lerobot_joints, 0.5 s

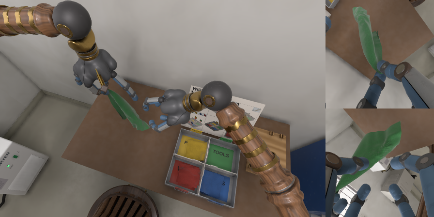R joints 68 70 -80 126 100 -76 -129, 545 -137 479, 1 64 -77, -100 -6 -6, 60, tips 0 -40 179, 40 0 179, 0 40 179, -40 0 179. L joints 35 94 -77 119 100 -100 86, 548 58 549, 0 0 -100, -100 -1 0, 0, tips 0 6 180, 116 0 177, -10 -4 181, -116 0 177. Torso joints 590. Base. Camera 257 -259 1090, 45 15 -88, 31 -95 0
{"right_j1.pos": 67.6, "right_j2.pos": 69.5, "right_j3.pos": -80.3, "right_j4.pos": 126.3, "right_j5.pos": 100.3, "right_j6.pos": -75.8, "right_j7.pos": -128.5, "right_grip.pos": 31, "right_thumb_x.pos": 0.0, "right_thumb_y.pos": -40.1, "right_thumb_z.pos": 178.6, "right_index_x.pos": 40.0, "right_index_y.pos": 0.1, "right_index_z.pos": 178.7, "right_middle_x.pos": -0.3, "right_middle_y.pos": 39.9, "right_middle_z.pos": 178.8, "right_ring_x.pos": -40.2, "right_ring_y.pos": 0.3, "right_ring_z.pos": 178.7, "left_j1.pos": 34.7, "left_j2.pos": 94.1, "left_j3.pos": -76.9, "left_j4.pos": 118.9, "left_j5.pos": 100.0, "left_j6.pos": -99.5, "left_j7.pos": 85.9, "left_grip.pos": 0, "left_thumb_x.pos": 0.0, "left_thumb_y.pos": 6.3, "left_thumb_z.pos": 179.6, "left_index_x.pos": 115.6, "left_index_y.pos": -0.1, "left_index_z.pos": 177.2, "left_middle_x.pos": -10.4, "left_middle_y.pos": -3.7, "left_middle_z.pos": 180.6, "left_ring_x.pos": -115.5, "left_ring_y.pos": 0.0, "left_ring_z.pos": 177.0, "t1.pos": 589.8, "forward.pos": 0.0, "left.pos": 0.0, "turn_left.pos": 0.0}

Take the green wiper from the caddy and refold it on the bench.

{"right_j1.pos": 68.0, "right_j2.pos": 69.4, "right_j3.pos": -80.3, "right_j4.pos": 126.2, "right_j5.pos": 100.5, "right_j6.pos": -76.0, "right_j7.pos": -128.3, "right_grip.pos": 31, "right_thumb_x.pos": 0.0, "right_thumb_y.pos": -40.2, "right_thumb_z.pos": 178.6, "right_index_x.pos": 40.3, "right_index_y.pos": 0.2, "right_index_z.pos": 178.1, "right_middle_x.pos": -0.5, "right_middle_y.pos": 40.2, "right_middle_z.pos": 178.9, "right_ring_x.pos": -40.4, "right_ring_y.pos": 0.5, "right_ring_z.pos": 178.7, "left_j1.pos": 34.6, "left_j2.pos": 94.1, "left_j3.pos": -76.9, "left_j4.pos": 118.9, "left_j5.pos": 99.9, "left_j6.pos": -99.5, "left_j7.pos": 85.9, "left_grip.pos": 0, "left_thumb_x.pos": 0.0, "left_thumb_y.pos": -26.0, "left_thumb_z.pos": 155.0, "left_index_x.pos": 115.3, "left_index_y.pos": 0.0, "left_index_z.pos": 177.3, "left_middle_x.pos": -0.2, "left_middle_y.pos": 43.9, "left_middle_z.pos": 142.6, "left_ring_x.pos": -115.2, "left_ring_y.pos": 0.0, "left_ring_z.pos": 177.1, "t1.pos": 589.8, "forward.pos": 0.0, "left.pos": -0.1, "turn_left.pos": 0.0}
